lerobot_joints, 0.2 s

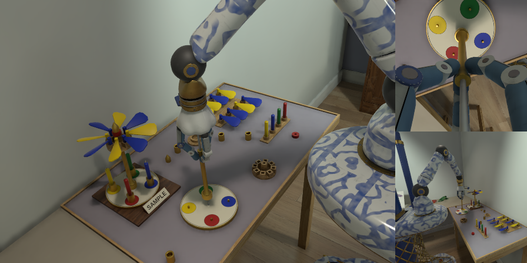R joints -16 32 28 107 -21 47 -167, 412 274 181, 1 -1 -100, -74 -67 0, 7, tips 0 -10 146, 11 7 146, -9 5 145. Torso joints 561. Base. Camera -123 721 761, 62 -52 -59, -69 -71 -10
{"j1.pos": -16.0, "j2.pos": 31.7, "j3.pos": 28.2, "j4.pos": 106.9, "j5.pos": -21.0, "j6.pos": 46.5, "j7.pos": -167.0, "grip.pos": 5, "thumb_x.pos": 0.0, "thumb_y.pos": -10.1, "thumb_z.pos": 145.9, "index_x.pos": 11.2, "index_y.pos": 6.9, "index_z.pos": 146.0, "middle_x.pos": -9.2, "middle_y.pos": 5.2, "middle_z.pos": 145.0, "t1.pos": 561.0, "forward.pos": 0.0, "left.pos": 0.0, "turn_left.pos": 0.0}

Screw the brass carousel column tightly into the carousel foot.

{"j1.pos": -15.1, "j2.pos": 32.1, "j3.pos": 29.8, "j4.pos": 107.6, "j5.pos": -21.5, "j6.pos": 46.1, "j7.pos": -166.5, "grip.pos": 0, "thumb_x.pos": 0.0, "thumb_y.pos": 0.5, "thumb_z.pos": 140.2, "index_x.pos": -2.1, "index_y.pos": -3.1, "index_z.pos": 137.1, "middle_x.pos": 1.0, "middle_y.pos": 0.2, "middle_z.pos": 139.1, "t1.pos": 560.8, "forward.pos": 0.0, "left.pos": 0.0, "turn_left.pos": 0.0}
